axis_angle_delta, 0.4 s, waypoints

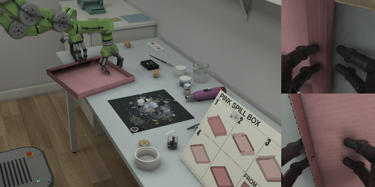R 638 9 770, 14 1 -99, -99 -7 -14, 58, tips 19 -41 147, 18 33 145, -18 33 145, -18 -38 146. L 507 171 790, 8 -37 -92, -18 91 -38, 27, tips 18 20 146, 18 -22 147, -18 -20 146, -18 20 147. Base. Camera -48 -1785 1651, 38 79 -48, 90 -43 1

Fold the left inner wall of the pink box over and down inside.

right position: -0.4 -0.2 -1.2; rotation: -0.60 -0.78 -0.17 0.3; gripper: 6.3; thumb: 0.0 0.2 0.0; index: 0.0 0.6 0.2; middle: 0.0 0.6 0.2; ring: 0.0 0.0 0.0
left position: 0.0 0.0 -0.4; rotation: 0.82 0.55 0.11 0.4; gripper: 2.6; thumb: 0.0 0.0 0.0; index: 0.0 0.1 0.0; middle: 0.0 0.2 0.0; ring: 0.0 0.0 0.0
base: 0.0 0.0 0.0
